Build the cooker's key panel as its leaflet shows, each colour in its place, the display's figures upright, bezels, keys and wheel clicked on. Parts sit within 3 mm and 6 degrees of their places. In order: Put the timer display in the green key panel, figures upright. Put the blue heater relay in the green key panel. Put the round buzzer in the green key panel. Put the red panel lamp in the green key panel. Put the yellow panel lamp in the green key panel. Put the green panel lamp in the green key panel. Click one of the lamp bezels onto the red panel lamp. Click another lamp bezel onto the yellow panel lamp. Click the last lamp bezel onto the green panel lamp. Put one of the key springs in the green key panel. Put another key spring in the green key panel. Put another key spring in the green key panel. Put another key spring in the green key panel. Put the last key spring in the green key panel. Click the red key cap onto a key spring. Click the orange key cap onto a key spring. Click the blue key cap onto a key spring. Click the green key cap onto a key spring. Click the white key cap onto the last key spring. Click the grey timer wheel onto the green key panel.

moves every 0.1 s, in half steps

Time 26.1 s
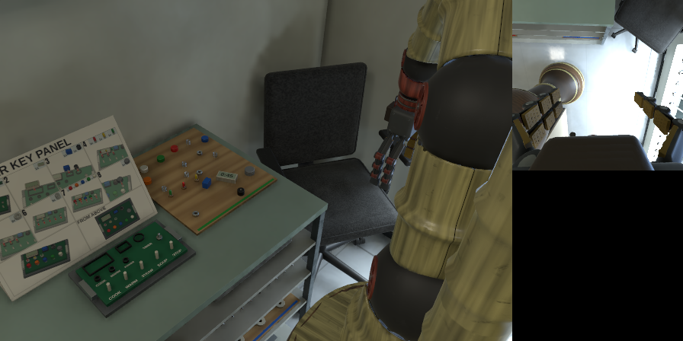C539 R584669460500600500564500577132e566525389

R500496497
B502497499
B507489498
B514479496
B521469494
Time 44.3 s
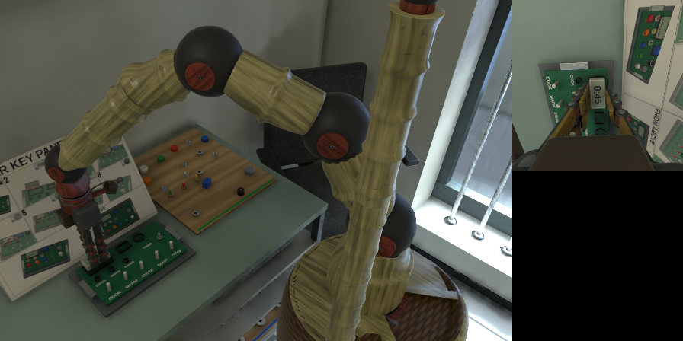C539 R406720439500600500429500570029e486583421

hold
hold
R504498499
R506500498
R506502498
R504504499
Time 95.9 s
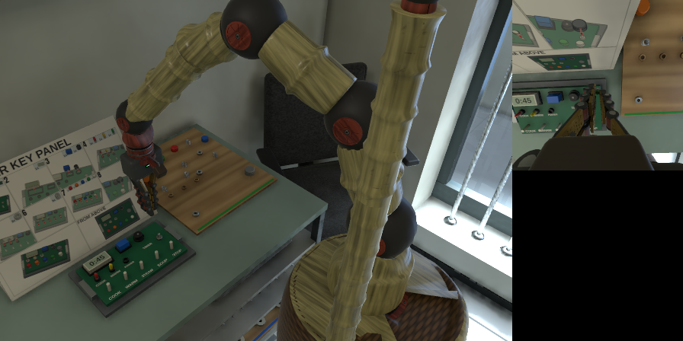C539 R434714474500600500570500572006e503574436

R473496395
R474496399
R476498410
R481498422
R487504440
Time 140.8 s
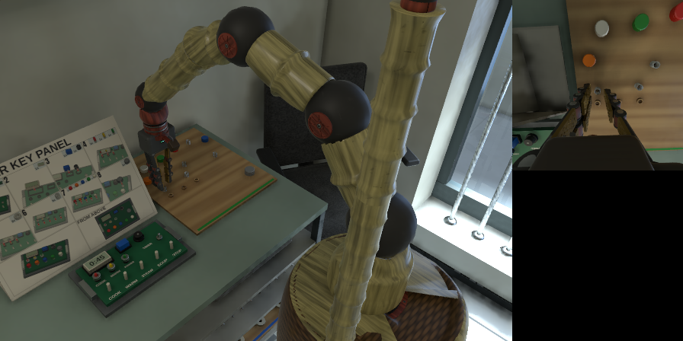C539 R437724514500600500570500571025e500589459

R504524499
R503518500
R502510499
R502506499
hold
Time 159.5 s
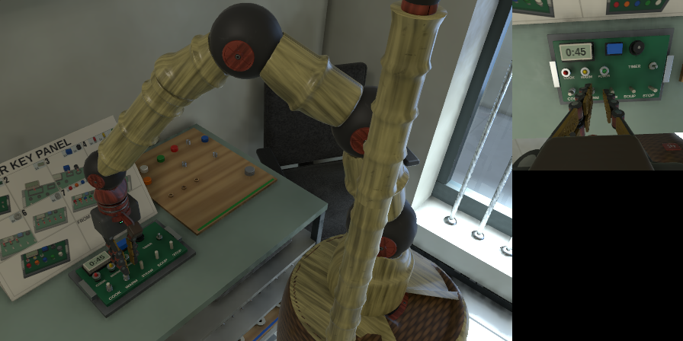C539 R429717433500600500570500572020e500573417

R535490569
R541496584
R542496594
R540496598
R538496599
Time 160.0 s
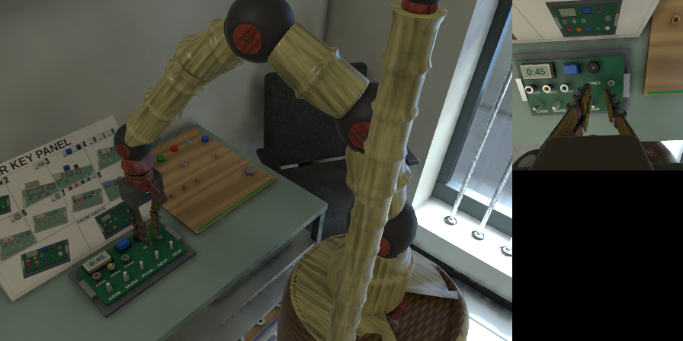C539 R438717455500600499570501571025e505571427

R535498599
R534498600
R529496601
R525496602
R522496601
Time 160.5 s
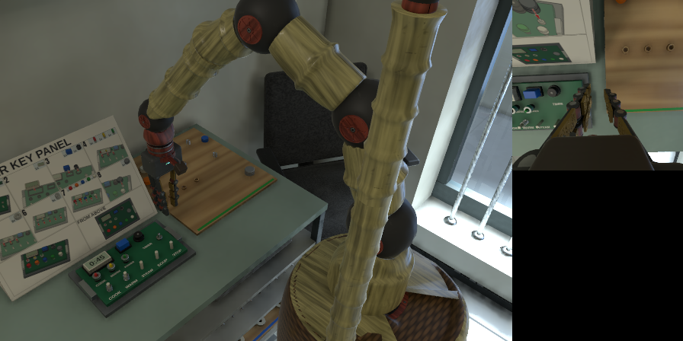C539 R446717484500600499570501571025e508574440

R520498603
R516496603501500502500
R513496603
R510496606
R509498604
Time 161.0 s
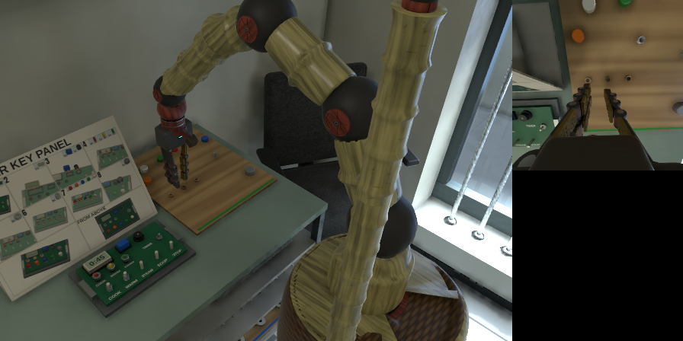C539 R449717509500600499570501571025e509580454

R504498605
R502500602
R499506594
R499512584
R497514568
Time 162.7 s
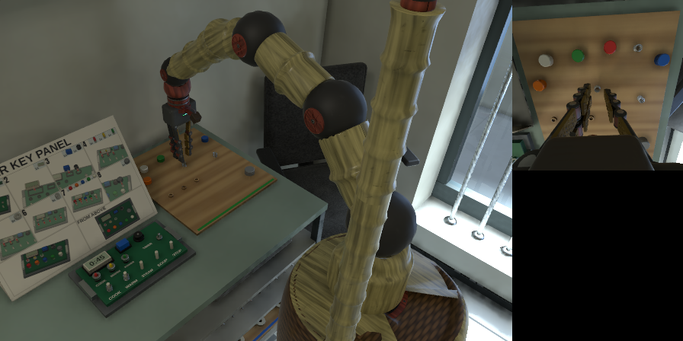C539 R449721544500600500570500571025e506597474

hold
hold
R500502497
R500508497
R502518499
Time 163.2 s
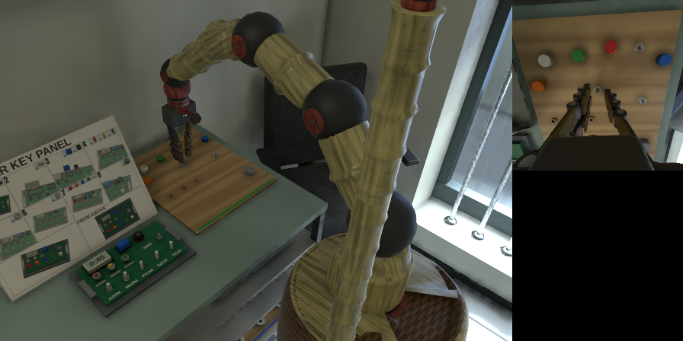C539 R448722544500600500570501571025e506598474

R502524499
R502524499
R502518499
R502510499
R502506499
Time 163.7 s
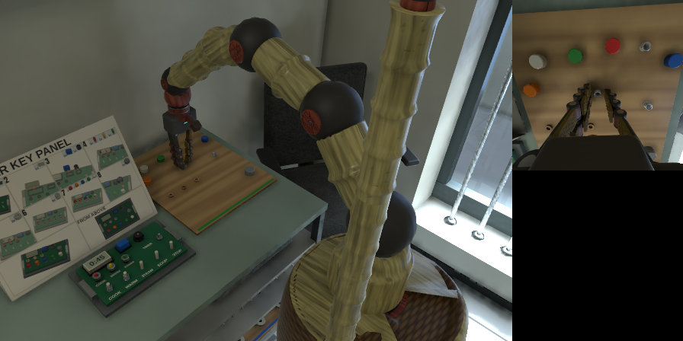C539 R448728544500600499570501571025e504601476

hold
hold
R502496499500500500484
hold
hold
hold
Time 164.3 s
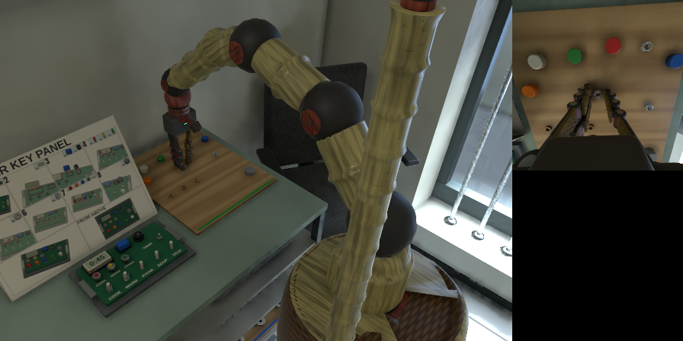C539 R448729544500600499570501571021e504601476

hold
hold
R502494499
R502488499
R503480498501500502497
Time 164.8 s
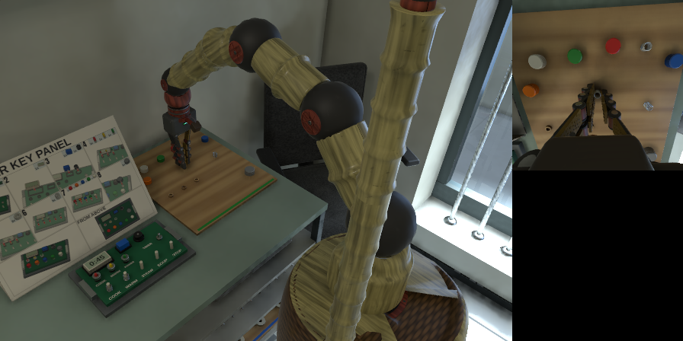C539 R448728544500600499570501571011e504601476

R502466496
R503456490500500500500
R502454473
R500460454
R499468430
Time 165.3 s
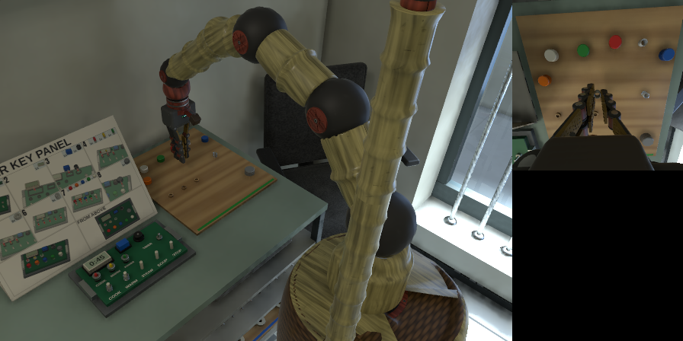C539 R448719539499600500570501572011e507593470

R498478411
R496486400
R495492398
R494496396
R494498396
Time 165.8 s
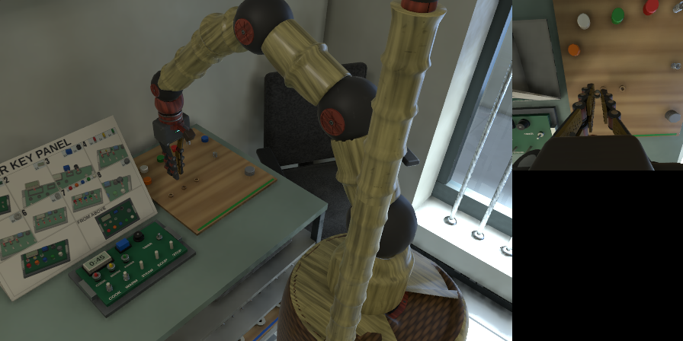C539 R447716516499600501570500572011e507581456

R494498396
R492496398
R490496397
R490496397
R490498397
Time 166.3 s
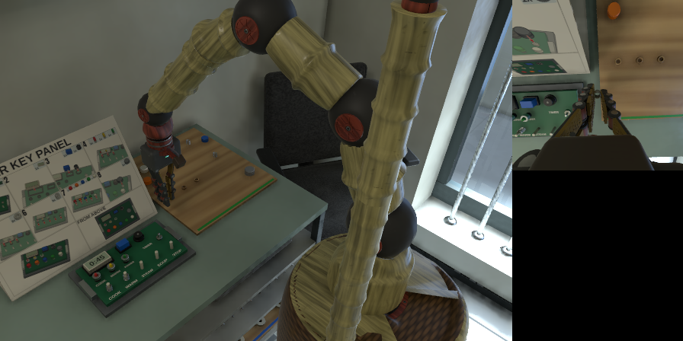C539 R444716486500600501570500571011e507575441

R488496398
R485496398
R484496399
R484496399
R483498402
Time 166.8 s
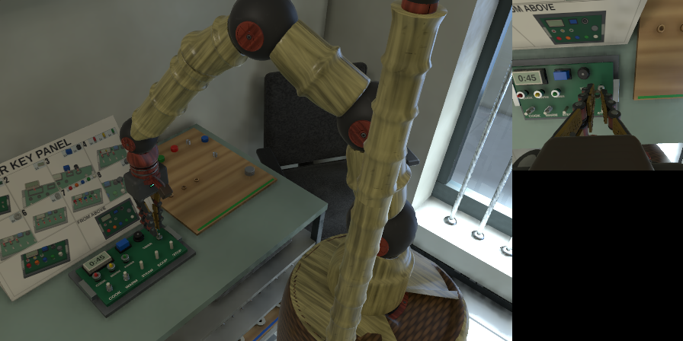C539 R439716458499600501570500571011e506571428

R483496412
R487498424
R490500440
R490504454
R494504472
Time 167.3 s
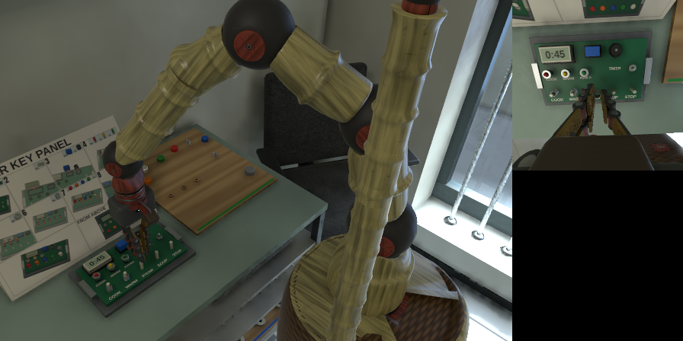C539 R435717439500600500570500572011e504571420

R498504484500500500500
R501502492
hold
hold
hold
hold
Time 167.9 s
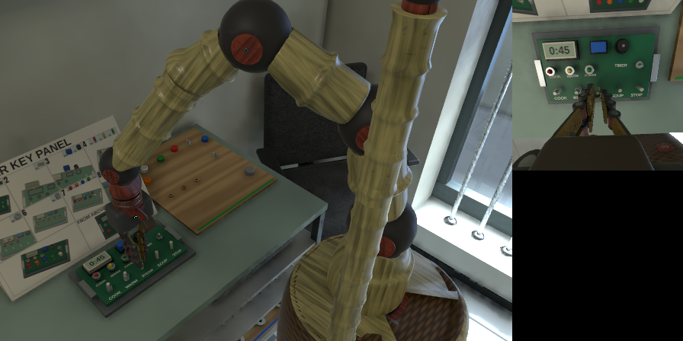C539 R434718437500600500570500572011e503571419

hold
R504496502
hold
R504496502
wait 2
R503498500
R503500500
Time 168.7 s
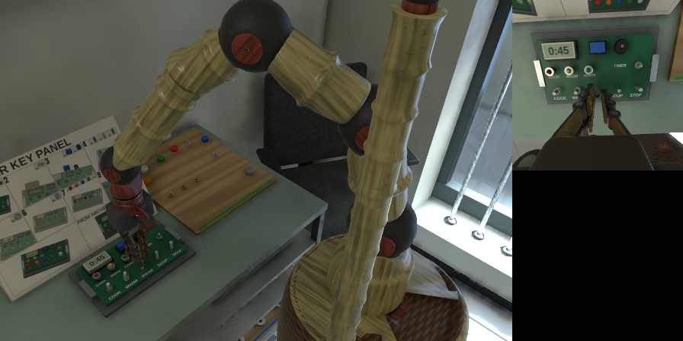C539 R435718437500600500570500572011e504571419

R503504500
R503504500
R503504500
hold
R503500500
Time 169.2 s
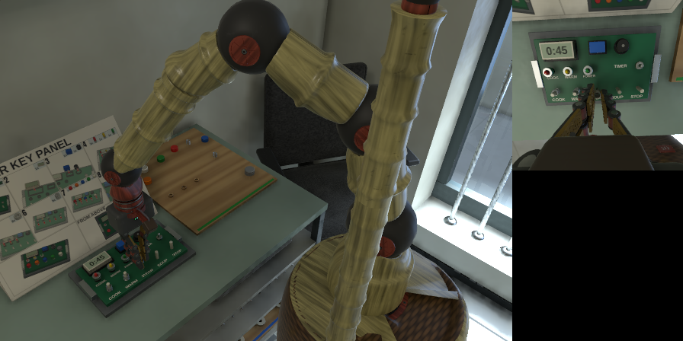C539 R435720437500600500570500572011e503572419

hold
hold
hold
R502502499
R502508499
R503516500
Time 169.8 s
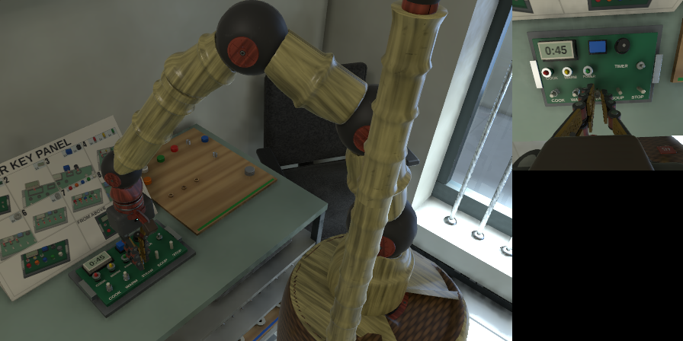C539 R435721437500600500570500572011e502573419

R503518500
R503516500
R503508500500500500509
R504502499
hold
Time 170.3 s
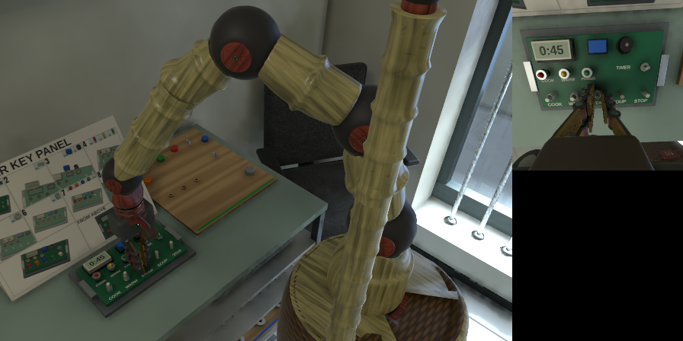C539 R435725437500600500570500572011e500575420

hold
hold
hold
hold
R503488500
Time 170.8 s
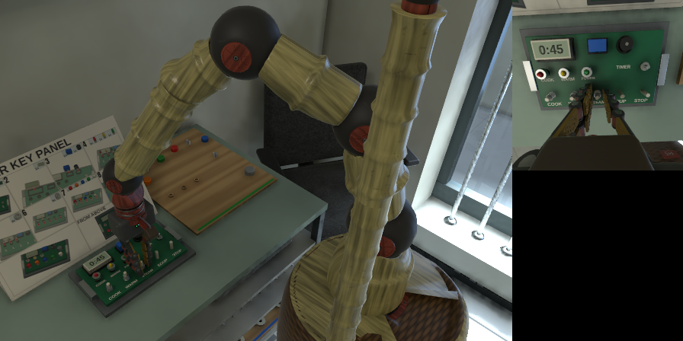C539 R435725437500600500570500572020e500575420

R503478500
R501466502
R504462505500500500505
R506466518
R514476535
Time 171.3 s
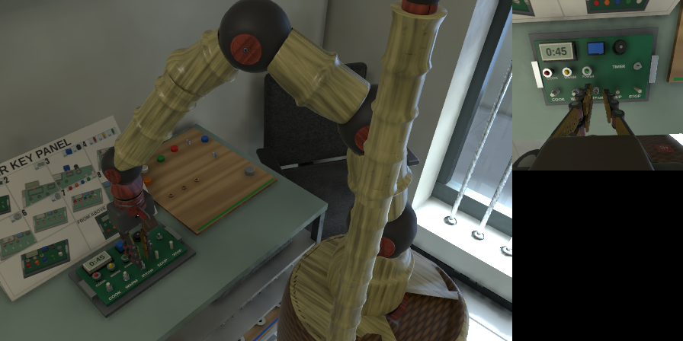C539 R435718439500600500570500572020e504571420

R520486560
R526492581
R532494594
R534496600500500500500
R536496603
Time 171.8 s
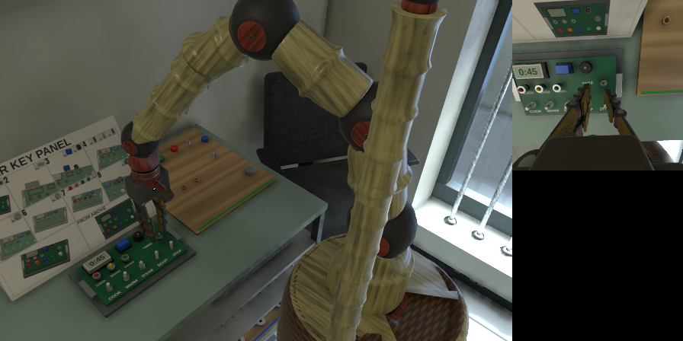C539 R442717460500600499570501571025e507571429

R536498603
R536498603
R534498605
R534496605
R534496605
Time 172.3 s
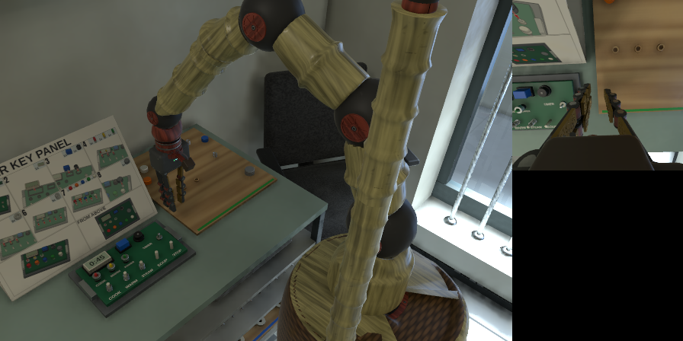C539 R451717488500600499570501572025e511574443

R534496605
R534498605
R536498603
R534496605
R534496605
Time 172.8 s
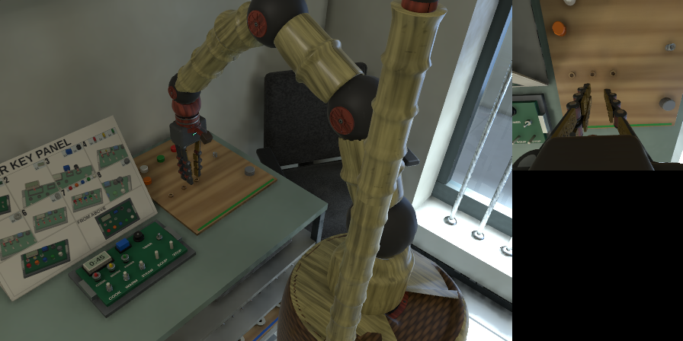C539 R459717516500600499570501572025e514579457

R534498605
R534498605
R535500602
R532504594
R529510584
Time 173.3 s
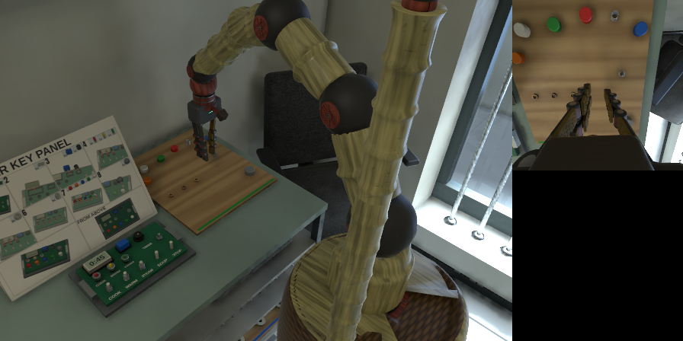C539 R468717544500600499570501572025e517588472

R522514569
R516514551
R511510532
R506502518
R503496508501500502500
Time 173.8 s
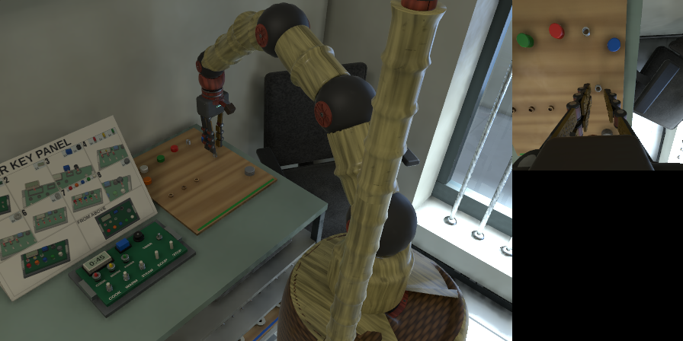C539 R472721557500600500570500572025e518595480

hold
hold
hold
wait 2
R499498496
hold
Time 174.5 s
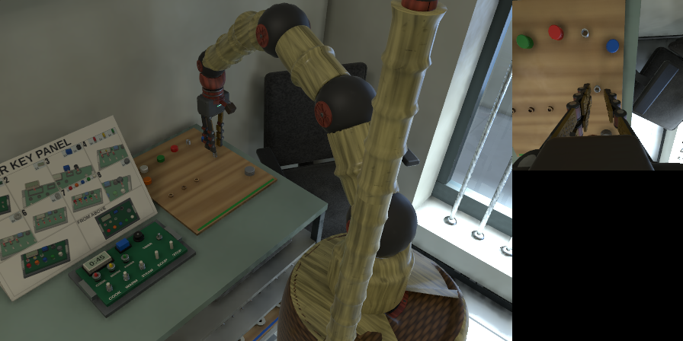C539 R472721557499600500570501572025e518595480

R499496496
hold
hold
R502502499
R502510499
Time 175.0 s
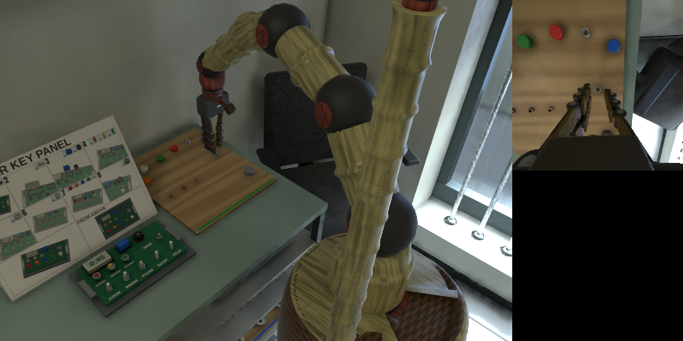C539 R472722557499600500570501572025e518595480

R502520499
R500524497
R500522497
R500516497
R502510499
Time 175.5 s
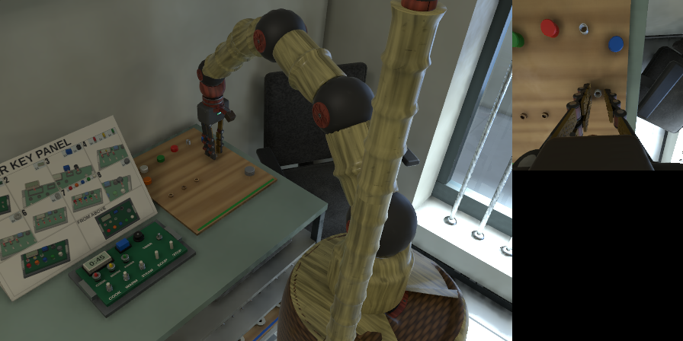C539 R472728557500600500570501572025e517599482

R502506499
hold
hold
R500496497500500500484
R500496497
hold
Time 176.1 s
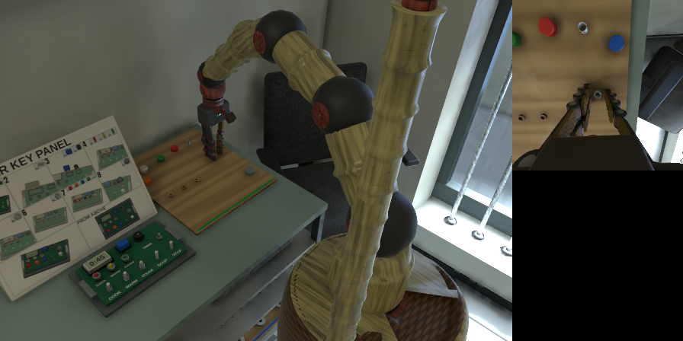C539 R472729557500600499570501572025e517599482

hold
hold
hold
hold
hold
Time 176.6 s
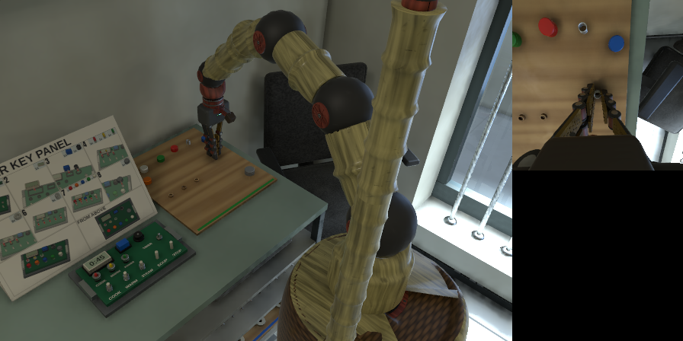C539 R472729557500600499570501572011e517599482

R500494497500500500497
R500488497
R500478497
R500462493
R497452487
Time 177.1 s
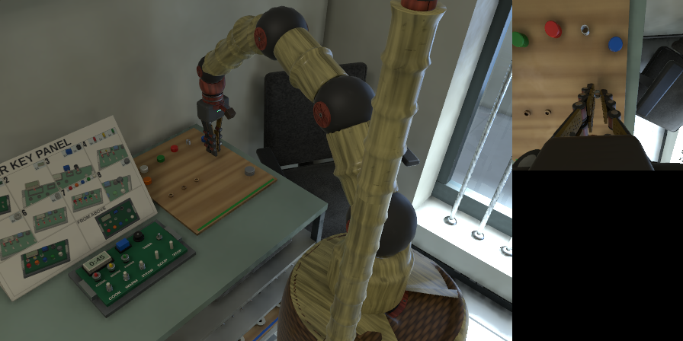C539 R472724556499600499570501572011e517597481

R493452468
R488460448
R480470425
R474480407
R474490394
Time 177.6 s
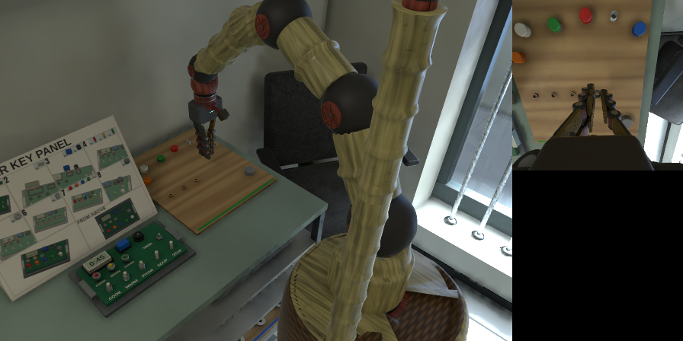C539 R467716539499600500570500572011e517586470

R474494394
R474496394500500500500
R474498394
R474498394
R473496395
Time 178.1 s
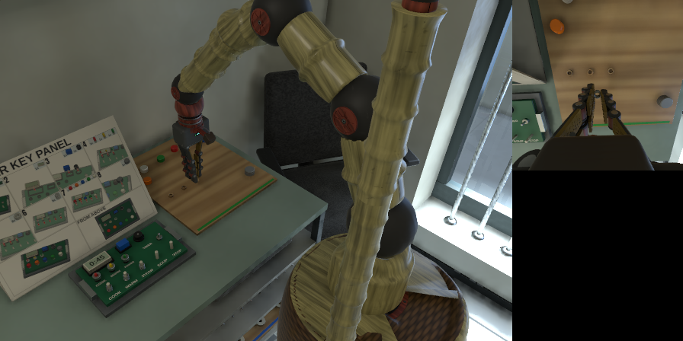C539 R460716510500600501570500572011e515577455

R473496395
R474496394
R477498394
R476498395
R474496397
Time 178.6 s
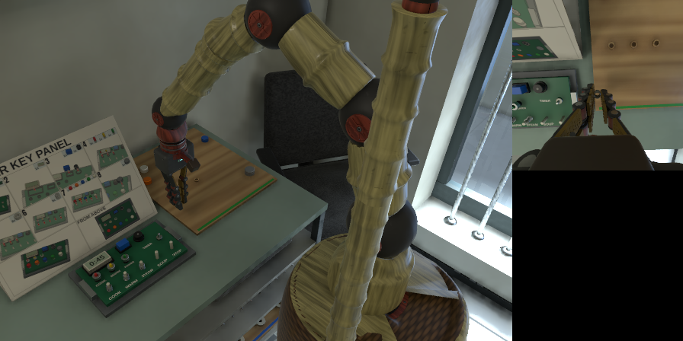C539 R452716482500600501570500572011e513572440

R476496395
R476496395
R475498398
R477498407
R480498417
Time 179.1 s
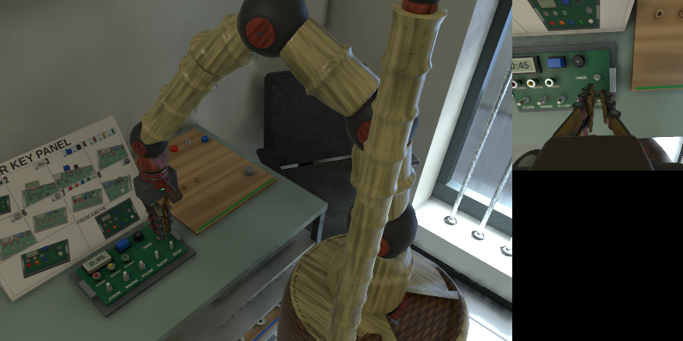C539 R446716458500600501570500572011e510569427

R485498434
R490502450
R493506468
R497506482
R500502493
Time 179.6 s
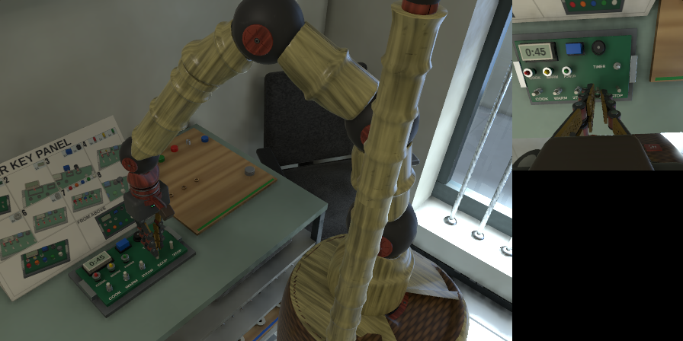C539 R442718445500600500570500572011e508569422

hold
Re484500505
hold
hold
R503500500
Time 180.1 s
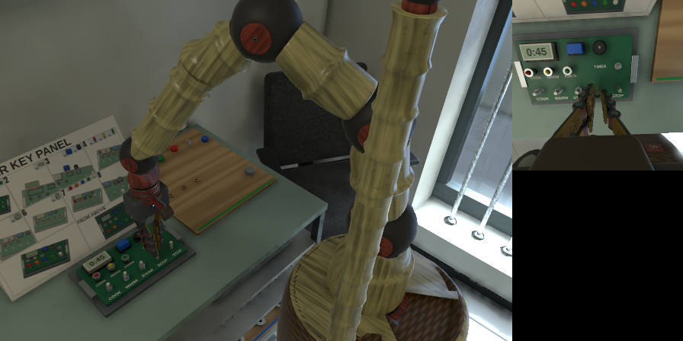C539 R442718445499600500570500572011e508569422

R504502502
R504504502
R503504500
R503504500
R502502499
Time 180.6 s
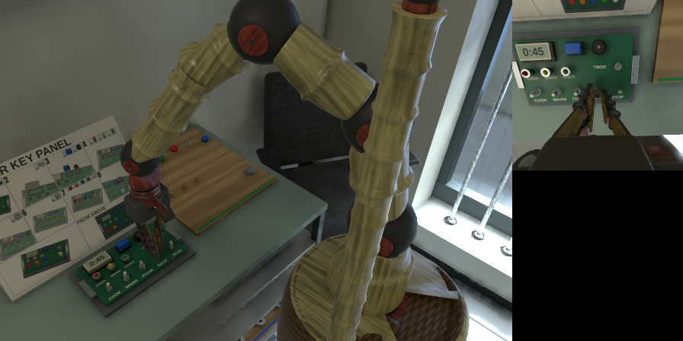C539 R442720445500600500570500572011e507570423

hold
hold
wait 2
R503502500
R503510500
R503516500
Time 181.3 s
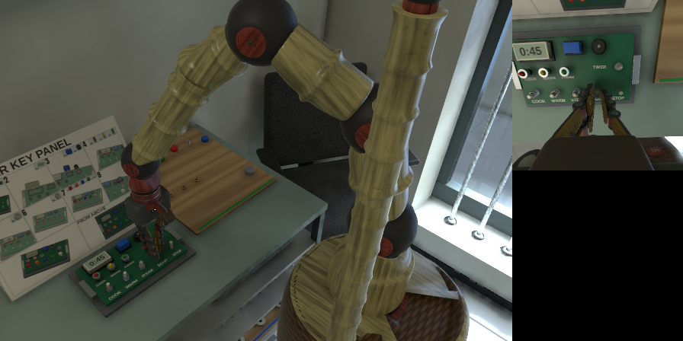C539 R442722445500600500570500572011e506571423

R501518502
R503514500
R502510499500500500509
hold
hold
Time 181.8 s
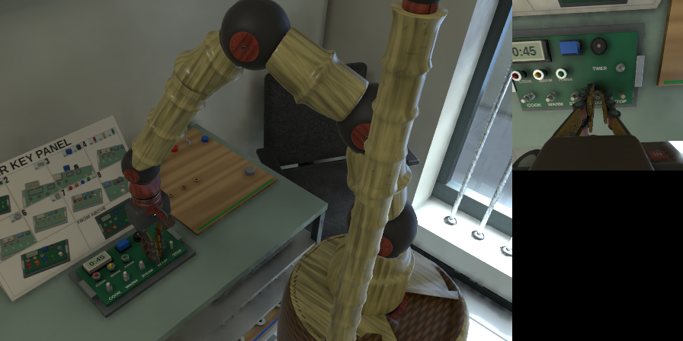C539 R442725445500600500570500572011e503573424

hold
hold
hold
hold
R504488499
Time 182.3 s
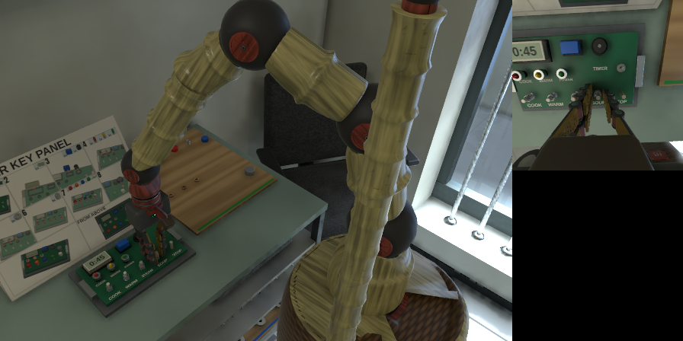C539 R442725445500600500570500572020e503573424

R503480500
R503468500
R504464505500500500505
R504466515
R506474531
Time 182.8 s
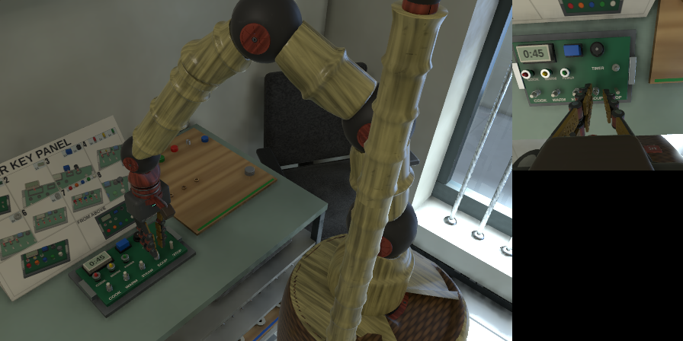C539 R443718447500600500570500572020e507569423

R510484553
R510490573
R512496589
R514496600
R513496606
